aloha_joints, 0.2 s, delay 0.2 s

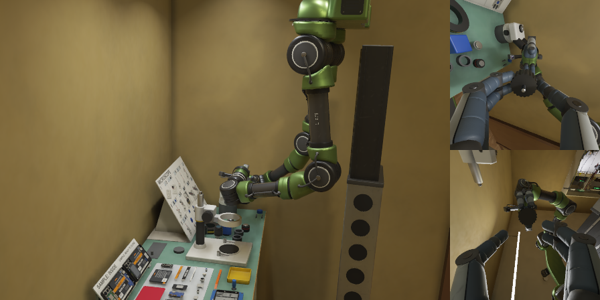R joints 23 1 49 112 -97 146, 374 -119 1040, -17 92 34, -98 -13 -15, 55, tips 0 -37 146, 12 36 147, -12 36 146. L joints -8 -16 92 108 -86 63, 355 -45 1057, 14 -91 -39, -13 -41 90, 33, tips 0 25 144, 12 -25 146, -12 -25 147. Torso joints 832. Base. Camera -105 1579 1591, 31 -92 -23, -95 -32 3
[-0.134, -0.283, 1.598, 1.890, -1.494, 1.092, 0.26, 0.000, 0.025, 0.144, 0.012, -0.025, 0.146, -0.012, -0.025, 0.147, 0.407, 0.020, 0.860, 1.953, -1.688, 2.556, 0.44, 0.000, -0.037, 0.146, 0.012, 0.036, 0.147, -0.012, 0.036, 0.146, 0.832, 0.000, 0.000, 0.000]

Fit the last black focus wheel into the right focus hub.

[-0.132, -0.292, 1.593, 1.963, -1.474, 1.079, 0.14, 0.000, 0.005, 0.137, 0.012, -0.009, 0.142, -0.012, -0.007, 0.141, 0.407, 0.021, 0.859, 1.953, -1.688, 2.556, 0.44, 0.000, -0.036, 0.146, 0.012, 0.036, 0.147, -0.012, 0.036, 0.146, 0.832, 0.000, 0.000, 0.000]
